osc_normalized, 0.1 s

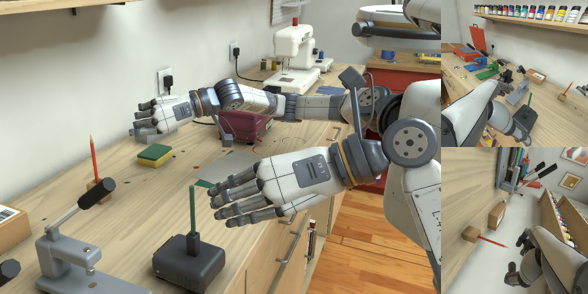R 571 -369 1078, 70 -63 -33, 69 72 7, 22, tips 16 21 106, 16 73 108, 7 43 74, -10 40 66, -21 39 59. L 467 28 1114, 20 -73 -66, -98 -18 -10, 96, tips 15 12 123, 21 -106 124, 4 -106 125, -13 -107 122, -28 -104 102. Camera 683 493 1407, -31 -86 -40, -94 34 0

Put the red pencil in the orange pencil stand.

done
